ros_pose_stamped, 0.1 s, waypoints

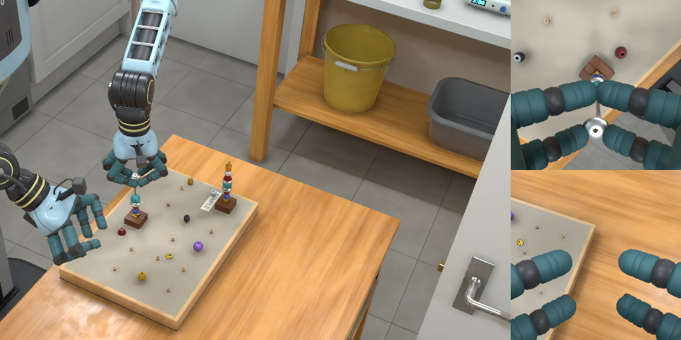R 528 -241 1104, 66 24 -71, 35 -94 0, 27, tips 19 -22 109, 19 22 109, -19 22 109, -19 -22 109. L 465 -18 1034, 6 -8 -99, -76 -65 0, 0, tips 19 7 108, 19 -7 108, -19 -13 108, -19 13 108. Base. Camera 1072 -954 2086, -27 70 -67, 90 42 8
right_pose: {position: {x: 0.5281, y: -0.2409, z: 1.1039}, orientation: {x: -0.910, y: -0.163, z: -0.375, w: 0.065}}
right_gripper: {position: 0.0275}
right_thumb: {thumb_x: 0.0186, thumb_y: -0.0220, thumb_z: 0.1090}
right_index: {index_x: 0.0186, index_y: 0.0216, index_z: 0.1090}
right_middle: {middle_x: -0.0186, middle_y: 0.0224, middle_z: 0.1089}
right_ring: {ring_x: -0.0186, ring_y: -0.0220, ring_z: 0.1087}
left_pose: {position: {x: 0.4646, y: -0.0181, z: 1.0341}, orientation: {x: 0.906, y: -0.420, z: 0.045, w: 0.023}}
left_gripper: {position: 0.0000}
left_thumb: {thumb_x: 0.0186, thumb_y: 0.0070, thumb_z: 0.1082}
left_index: {index_x: 0.0186, index_y: -0.0065, index_z: 0.1081}
left_middle: {middle_x: -0.0186, middle_y: -0.0127, middle_z: 0.1084}
left_ring: {ring_x: -0.0186, ring_y: 0.0127, ring_z: 0.1085}
base: {forward: 0.0000, left: 0.0000, turn_left: 0.000}

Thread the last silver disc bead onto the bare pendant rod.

right_pose: {position: {x: 0.5278, y: -0.2404, z: 1.1038}, orientation: {x: -0.910, y: -0.163, z: -0.375, w: 0.065}}
right_gripper: {position: 0.0277}
right_thumb: {thumb_x: 0.0186, thumb_y: -0.0218, thumb_z: 0.1088}
right_index: {index_x: 0.0186, index_y: 0.0218, index_z: 0.1090}
right_middle: {middle_x: -0.0186, middle_y: 0.0221, middle_z: 0.1088}
right_ring: {ring_x: -0.0186, ring_y: -0.0220, ring_z: 0.1086}
left_pose: {position: {x: 0.4669, y: -0.0239, z: 1.0292}, orientation: {x: 0.906, y: -0.420, z: 0.049, w: 0.023}}
left_gripper: {position: 0.0005}
left_thumb: {thumb_x: 0.0186, thumb_y: 0.0058, thumb_z: 0.1071}
left_index: {index_x: 0.0186, index_y: -0.0056, index_z: 0.1075}
left_middle: {middle_x: -0.0186, middle_y: -0.0107, middle_z: 0.1069}
left_ring: {ring_x: -0.0186, ring_y: 0.0107, ring_z: 0.1070}
base: {forward: 0.0001, left: 0.0001, turn_left: 0.000}
